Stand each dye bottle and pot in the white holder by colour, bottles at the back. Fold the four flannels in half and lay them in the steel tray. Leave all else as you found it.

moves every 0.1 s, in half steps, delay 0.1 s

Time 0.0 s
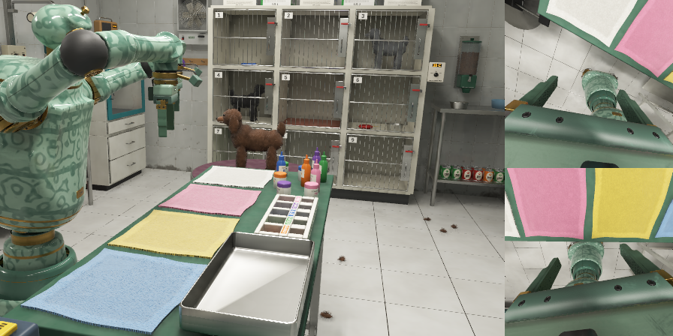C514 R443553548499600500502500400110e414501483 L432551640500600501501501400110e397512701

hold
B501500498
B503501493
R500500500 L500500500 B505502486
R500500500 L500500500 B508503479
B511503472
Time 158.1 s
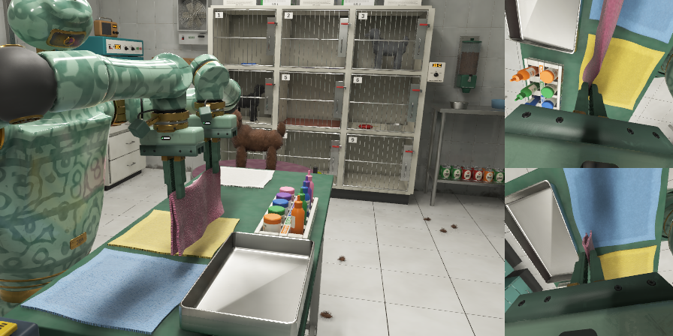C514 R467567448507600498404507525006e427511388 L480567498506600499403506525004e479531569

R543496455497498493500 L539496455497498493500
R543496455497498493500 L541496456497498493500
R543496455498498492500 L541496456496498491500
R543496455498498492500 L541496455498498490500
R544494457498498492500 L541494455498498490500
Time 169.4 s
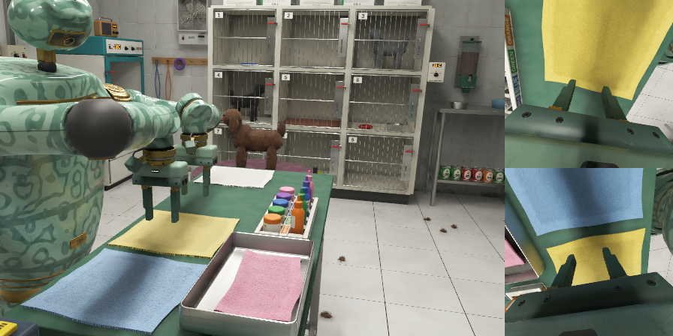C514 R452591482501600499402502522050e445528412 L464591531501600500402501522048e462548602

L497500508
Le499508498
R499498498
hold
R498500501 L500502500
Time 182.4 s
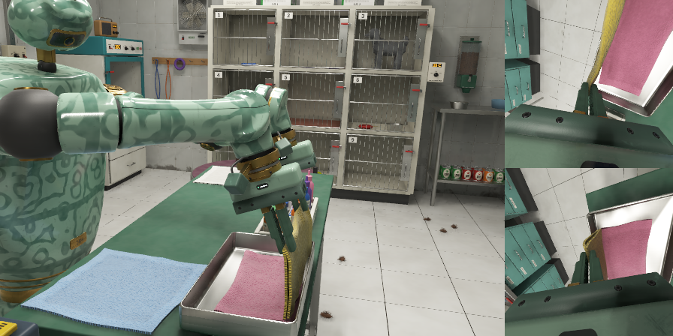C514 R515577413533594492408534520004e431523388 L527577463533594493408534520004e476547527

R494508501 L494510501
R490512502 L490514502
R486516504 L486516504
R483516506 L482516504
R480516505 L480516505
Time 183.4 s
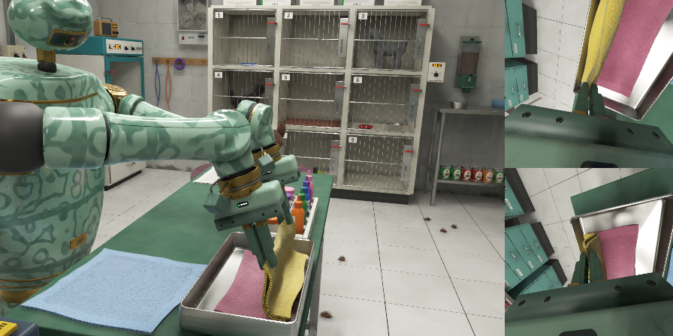C514 R508585415534594492408534520004e428527383 L519585465534594493408535520004e476554533

R480518505 L479518503
R480518505 L480518505
R480518505 L480518505
R480518505 L480518505
R479518503 L480516505
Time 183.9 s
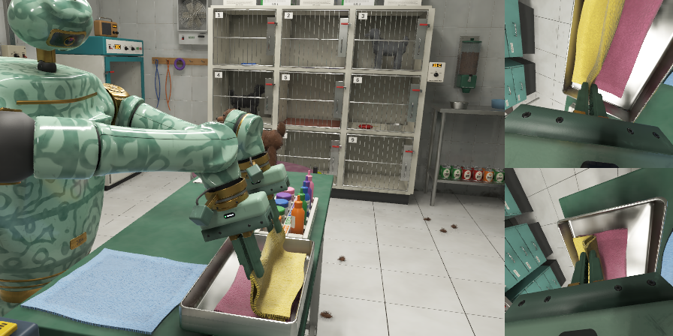C514 R502590416534594492408534520004e426529381 L514590466534594493408534520004e476559536

R479516503 L480516505
R480516505 L480518505
R480518505 L481518507
R480518505 L481518507
R480516505 L480518505
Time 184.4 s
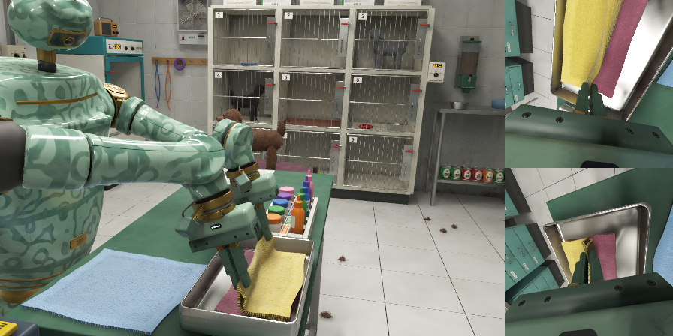C514 R497596417534594492408534520004e423532378 L508596468534594493408535520004e475563539

R480518505 L479518503
R480518505 L482518504
R482518504 L482518504
R484516503 L482516504
R484512503 L484512503
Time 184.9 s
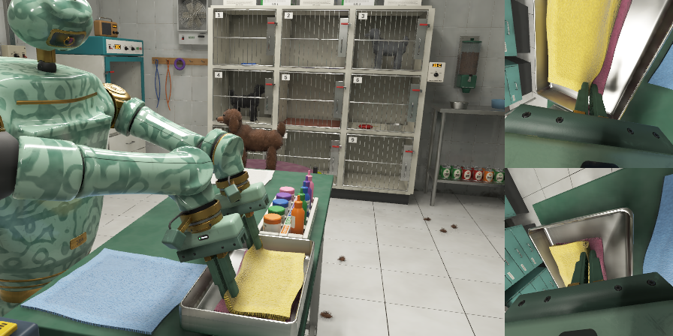C514 R492601418534594492408534520004e421534376 L504601468534594493408534520004e474566541

R486510504 L488510503
R492508502 L490506502
R496504502
L498500501
hold
hold
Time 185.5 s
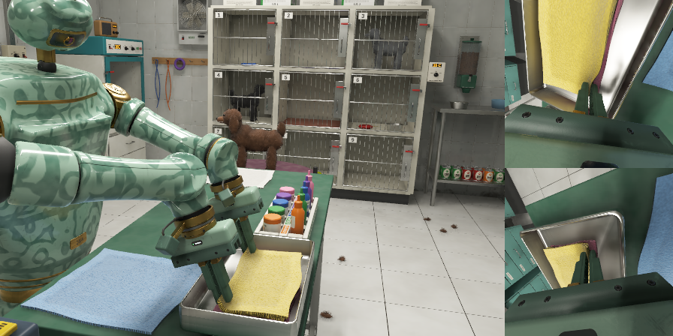C514 R490603419534594492408535520004e420535375 L502603469534594493408535520004e473568542

R498498501501500502510 L498498501500500500510
R496496500501500502515 L496496502500500500516
R496494500 L496494502
R495494503 L496494502
R495494503 L494496501
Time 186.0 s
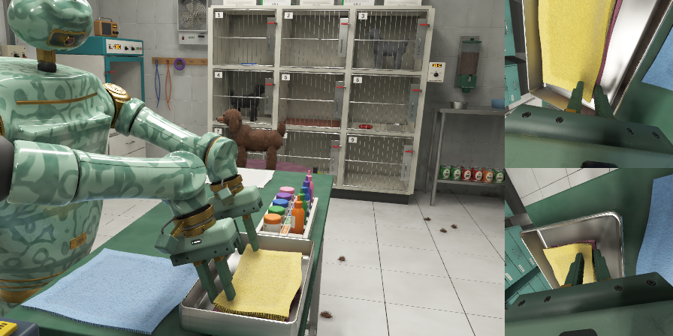C514 R489602419533594493408534520019e420535375 L501602469534594493408535520020e474568542

R494494501 L494496501
R494494501 L492492502
R492490502 L490490502
R490486502 L491486504
R488482503 L491482504e502496499
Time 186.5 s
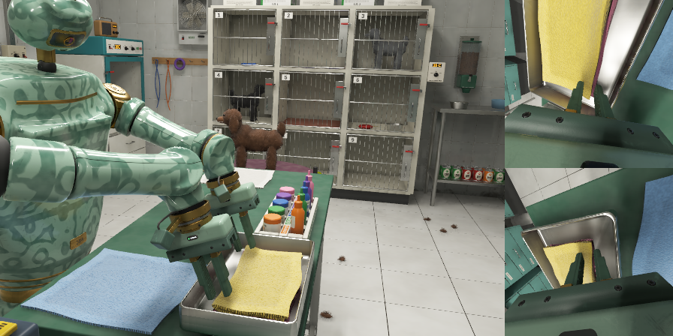C514 R487600419533594493408534520019e419533374 L499600470534594493408535520020e474566543

R488476503 L488476503
R486472504 L486474502
R484470503 L484470503
R484466503 L482466504
R480466505 L480464505
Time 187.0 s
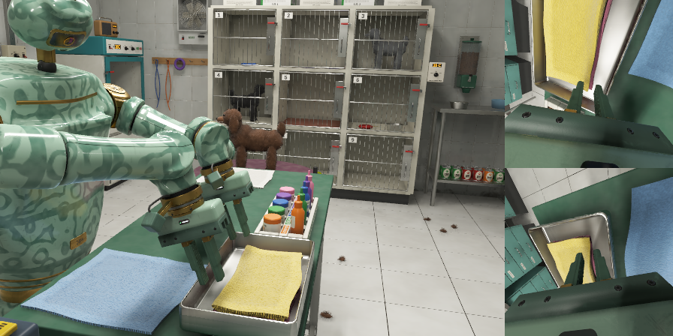C514 R484593420533594493408534520019e417530373 L496593470534594492408535520020e476563543

R474464506500500500503 L476466505501500502503
R458466504501500502500 L460468505502500504500
R441472501502502508506 L444472504502500508505
R426486497504502514500 L428486498504502514500
R415502493504502518507 L420500493506502517507e501478479
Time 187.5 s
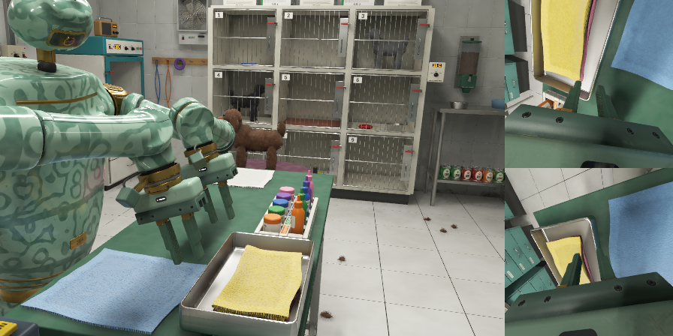C514 R473585421530595493407531521029e412525370 L485585471530595493407531520028e479553543

R412512491505504520500 L415510489505502520500e499490474
R410516491506504522507 L413516490506502522507e496494473
R410518491506502522500 L413516490506504522500e495498471
R412518491505502520505 L415516489506504522505e493502470
R419516492505502520500 L424514489505502520500e491506471
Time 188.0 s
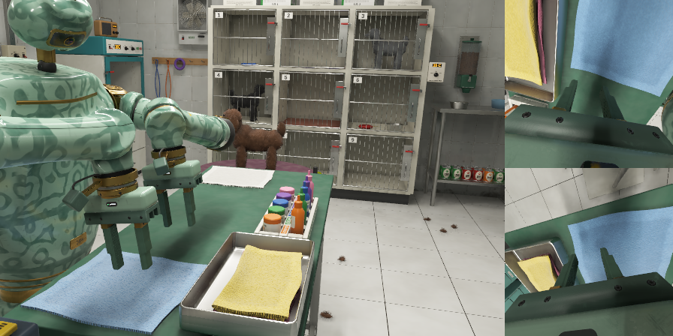C514 R447589418511599498404511524047e397527363 L460589467510599498404511524047e478550535

R430512493504502518500 L435512493503502516503e491508476
R445510495502502514500 L449510495501502513500e493508481
R461506496502502510500 L463506495502502510500e495506485
R479504497 L481502498
R493500499501500502503 L493500499
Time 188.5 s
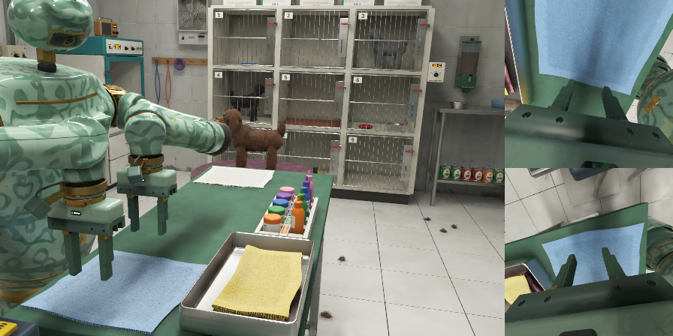C514 R434591417500600501403500526047e390529360 L448591466500600500403500526050e476551530

L498500501
hold
hold
hold
R498510501 L500510500
R498524501498502501500 L501522502
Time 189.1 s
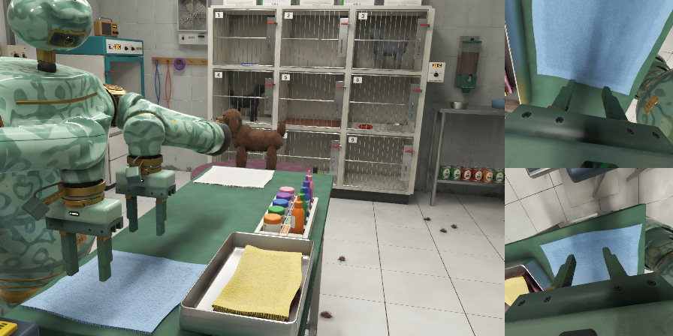C514 R434591417500600501403500526050e389529360 L448591466500600500403500526050e476551530

R496536500 L501536502500502500500
R496544500 L503544501
R496548500499502498500 L502548499500502500500e486550507
R498546501 L502546499500502500500e484550508
R498536501 L501536502
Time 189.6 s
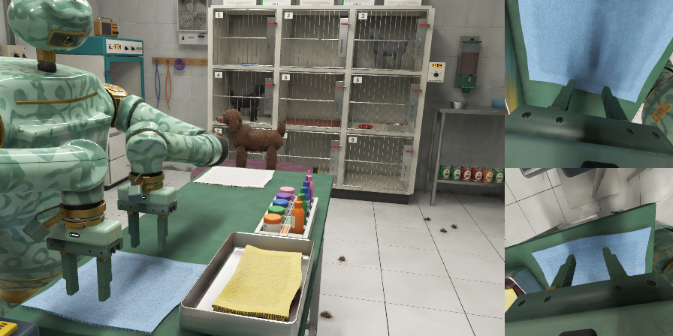C514 R433602416500600500404500528050e391533360 L449602466500600500404500527050e474561531

R498522501 L501524502
R498510501
L500502500
hold
hold
hold
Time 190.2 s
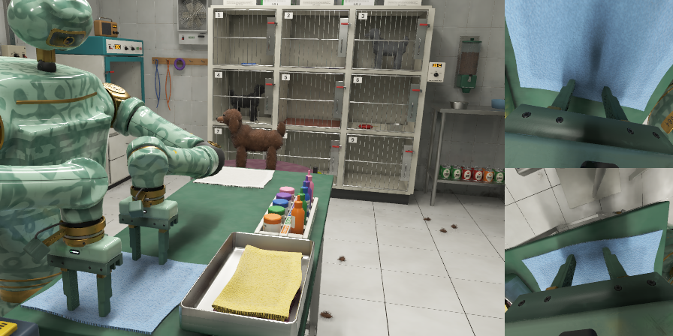C514 R433607417500600500404500528050e391536361 L449608466500600500404500528050e472566532

R498502501 L498500501
L498504501
R500504500
R500504500 L500504500
R500504500500502500497 L500504500
R500504500500502500494 L500506500500500500494
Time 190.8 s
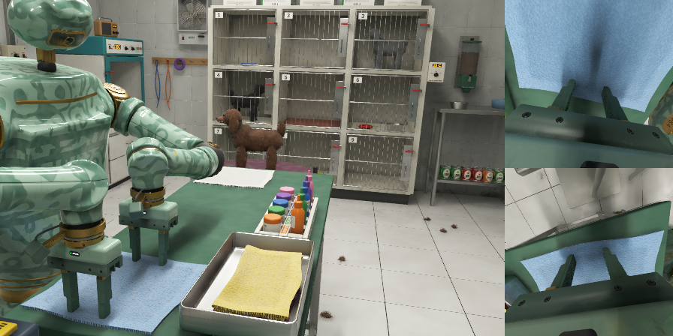C514 R433608417500600500404500528050e392536361 L449608466500600500404500528050e472567533

R500504500
hold
L498504501
R500504500500500500494 L498504501500500500494
hold
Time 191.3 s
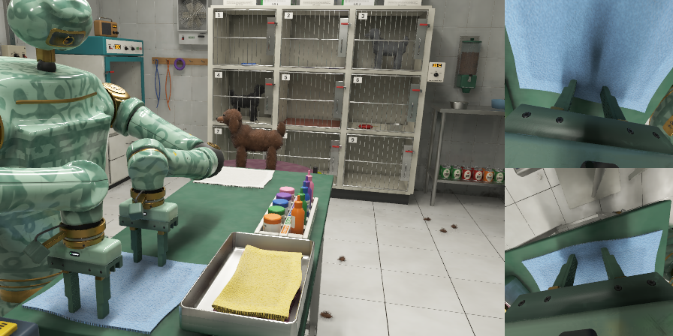C514 R433608417500600500404500529046e392536361 L449609466500600500404500528045e472567533

R500504500500500500493 L498506501500500500494
hold
R500504500500500500494 L498504501501500502493
hold
R499502498500500500494 L500504500500500500494
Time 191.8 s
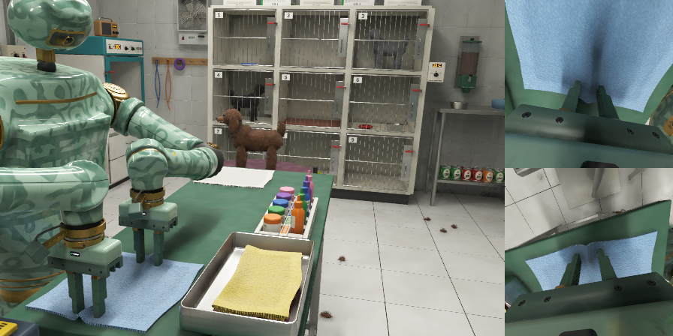C514 R433608417500600500404500529030e392536361 L449609466500600500404500528030e472567533

hold
R500504500500500500494 L498504501500500500494
hold
R500504500500500500494 L500504500501500502494
hold
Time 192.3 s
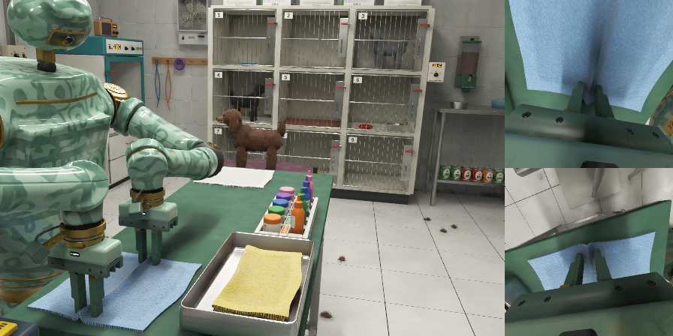C514 R433608417500600500404500529020e392536361 L449609466500600500404500528020e472567533

R499504498500500500494 L500506500500500500494
hold
R498504501500500500495 L498504501500500500494
R498504501500500500495 L498504501500500500494
hold
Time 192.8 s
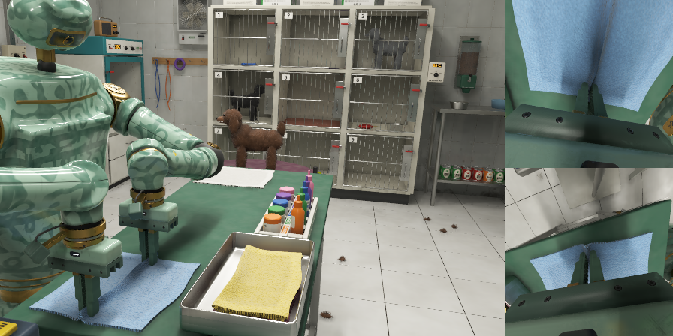C514 R433608417500600500404500529005e392536361 L449609466500600500404500528005e472567533

hold
hold
R498504501500500500490 L498504501501500502490
hold
hold
L500504500500500500500
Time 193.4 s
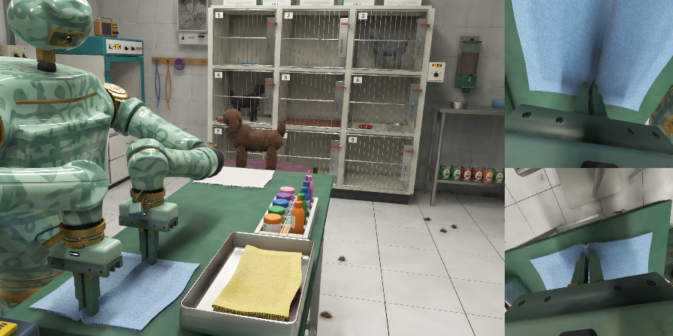C514 R433608417500600499404500529005e392536361 L449609466500600500404500528005e472567533

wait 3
R498494501 L498494501
R498482501501498502500 L498482501
R500470500 L498470501
R498460501 L499460503
R498454501 L499454503
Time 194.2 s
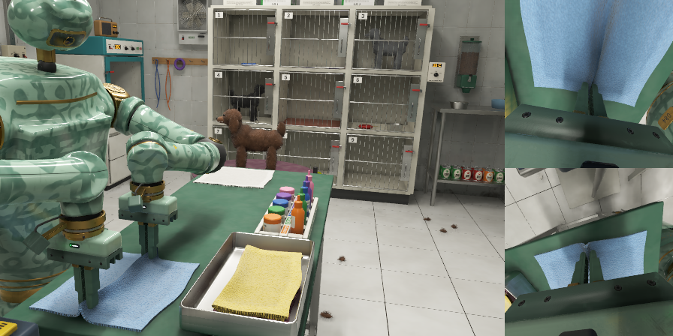C514 R433604417500600500404500528004e391535360 L449604466500600500404500528004e473564532

R500450500 L500450500
R498450501500498500500 L500450500e509458491
R498450501 L498450501e507460492
R498452501 L498450501500498500500e507458492
R500452500 L498450501e507454492
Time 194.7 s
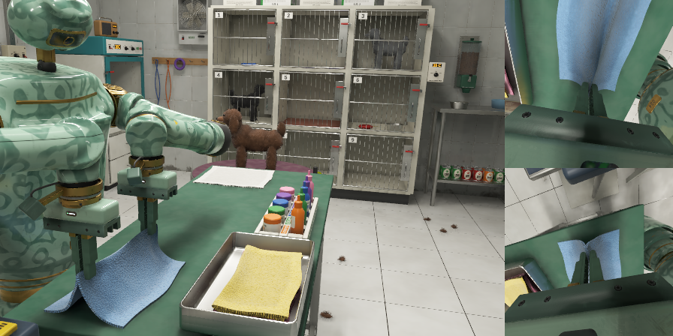C514 R433590417500600500404500527004e389529360 L449591466500600500404500528004e476552531

R500450500 L498450501e506454495
R498450501501498502500 L498450501e502454495
R498450501 L498450501e500454496
R498452501 L498452501e500456496
R498456501 L500456500502498499500e500462496
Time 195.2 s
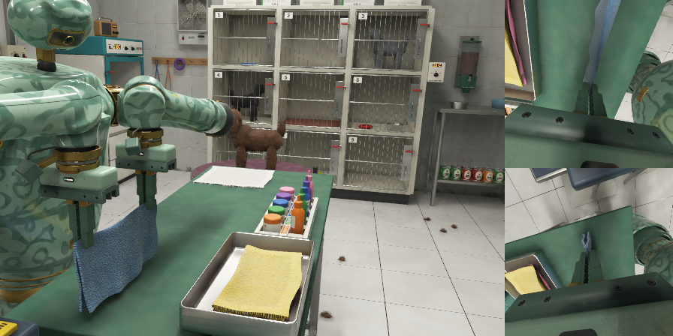C514 R433577417500600501403499526004e388524361 L449577466500600500404500527004e478539530

R500462500 L500462500e500466496
R500470500498498501500 L498470501
R499478503 L500478500
R499488503 L500488500
L498496501
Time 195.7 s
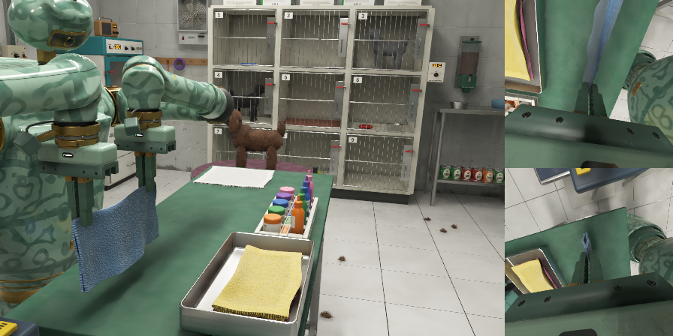C514 R433568417499600500403499525004e388520361 L449568466500600500403500526004e478531529

hold
hold
hold
hold
R513498500501500497500 L513498500499500498500
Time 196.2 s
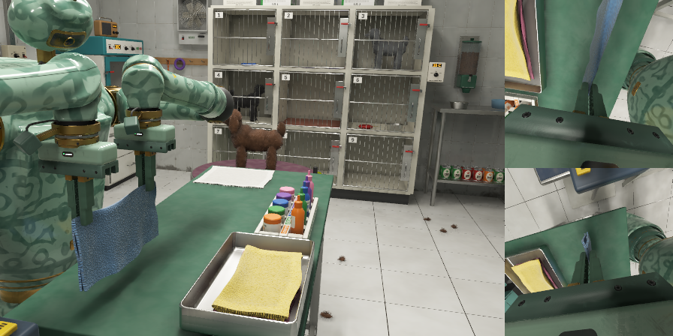C514 R433568417499600500403499525004e388520361 L449568466500600500403500526004e478530529

R529498500500500496500 L529498500
R542496500498498496500 L540496501498498496500
R551496500497498495500 L548496499497498493500
R557496500498498492500 L555494501497498493500
R562496500498498492500 L557494500498498492500e503512512
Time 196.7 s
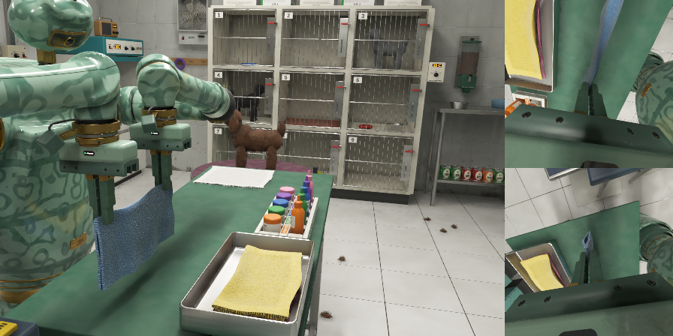C514 R443568417503600499403503525004e394518363 L459568466504600499403504525004e478531532

R564494499498500492500 L561496498498498492500
R564494499498498490500 L562496500498498492500
R564494499498498490500 L560494501497498493500
R564494501498498492500 L560494501496498491500
R564494501498498492500 L560494501498498490500
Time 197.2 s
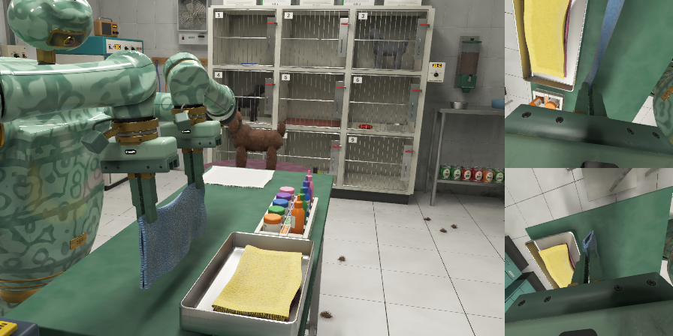C514 R461567416510600498403510524004e403517367 L475567466510599497403510524004e479533535

R562494500498500490500 L561494498498498492500e500514500
R564494499498500490500 L561494498498500492500e500514500
R564496499498498492500 L559496499498500490500e500502504
R564494499498498492500 L560494501496498491500
R562494500498498490500 L560492501497498493500
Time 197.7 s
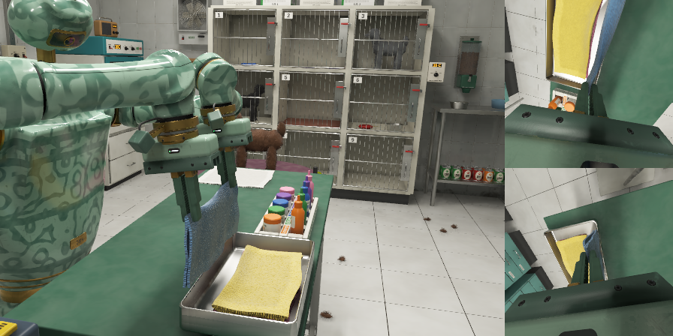C514 R479566416516599496404516522004e413516373 L492566466517598496404518522004e479535536

R563494502498498490500 L560494501498498492500
R564496501498498492500 L561496498498498490500
R564496499498498490500 L560498496498498490500
R563498497498500490500 L559500494498500490500
R562502495498500490500 L559502494497500488500
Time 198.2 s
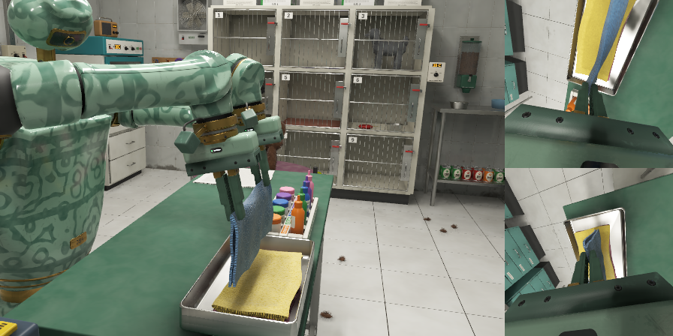C514 R496565416523597495405524521004e422516380 L509565466523597495405524521004e479537533

R563506493499500489500 L558506493495500489500e494524478
R562512491499500487500 L557512491495498489500
R557518491497500488500 L554518488498498490500
R543526493498498490500 L540524490498500492500
R527530496 L523530493498500492500
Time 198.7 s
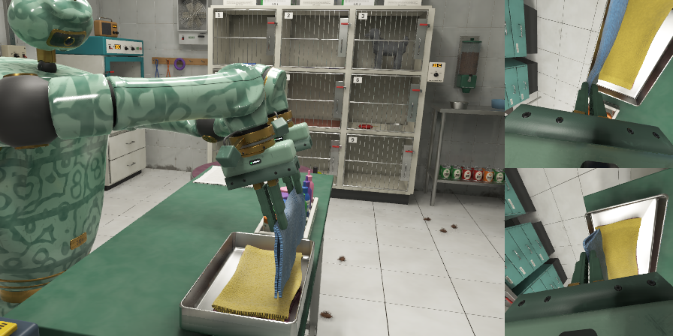C514 R513569414531595493407532520004e430519387 L525569464531595493407531519004e477542527

R513528499 L512530497
R503522501 L504522498
R498514501499500498500 L497512499
hold
L498498501
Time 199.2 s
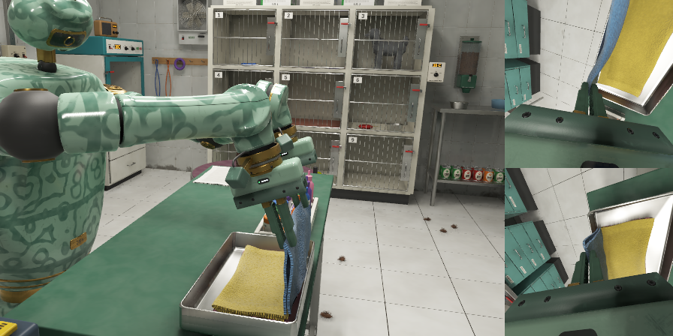C514 R516575413533594493408534519004e432524388 L527575463533594493408534519004e476546527

hold
hold
hold
hold
hold
